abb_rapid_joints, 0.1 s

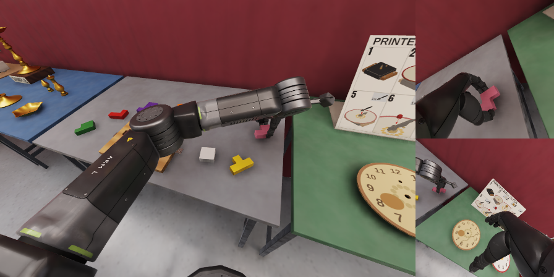R joints 31 114 32 115 -66 89 -145, 366 -345 1093, 0 0 -100, 100 0 0, 96, tips 15 -12 123, 21 106 124, 4 106 125, -13 107 122, -28 104 102. L joints 98 4 -80 74 44 -94 83, 641 -31 801, 0 0 -100, -95 -31 0, 44, tips 15 -17 124, 23 -76 125, 7 -76 125, -10 -40 59, -21 -40 53. Torso joints 129. Base. Head 17 33. Camera 205 24 1198, 63 25 -73, 29 -95 -8
T_ROB_R: MoveAbsJ [31.1,113.5,32.2,114.9,-65.8,89.4,-144.6], vmax, fine, tool0;
T_ROB_R: g_MoveTo 96.0;
T_ROB_R: Set_thumb [14.9,-12.0,123.1];
T_ROB_R: Set_index [21.1,105.6,124.2];
T_ROB_R: Set_middle [3.9,106.3,125.3];
T_ROB_R: Set_ring [-12.6,106.7,121.6];
T_ROB_R: Set_little [-28.2,104.4,102.2];
T_ROB_L: MoveAbsJ [98.5,3.8,-80.0,73.7,44.4,-94.2,83.0], vmax, fine, tool0;
T_ROB_L: g_MoveTo 44.1;
T_ROB_L: Set_thumb [15.2,-16.7,124.3];
T_ROB_L: Set_index [23.4,-75.7,125.4];
T_ROB_L: Set_middle [6.7,-75.9,125.0];
T_ROB_L: Set_ring [-9.9,-40.5,58.6];
T_ROB_L: Set_little [-21.3,-40.4,53.2];
Set_torso [129.3];
Set_base [0.0,0.0,0.0];
Set_head [17.3,33.3];

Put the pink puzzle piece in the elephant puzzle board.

T_ROB_R: MoveAbsJ [31.1,113.7,32.3,114.9,-65.6,89.3,-144.6], vmax, fine, tool0;
T_ROB_L: MoveAbsJ [101.3,11.5,-78.3,82.2,48.1,-95.9,80.5], vmax, fine, tool0;
T_ROB_L: g_MoveTo 29.3;
T_ROB_L: Set_thumb [16.3,-33.3,121.3];
T_ROB_L: Set_index [22.6,-67.1,124.0];
T_ROB_L: Set_middle [6.5,-67.2,123.0];
T_ROB_L: Set_ring [-10.1,-41.0,57.4];
T_ROB_L: Set_little [-21.2,-41.1,51.5];
Set_base [0.0,0.1,0.0];
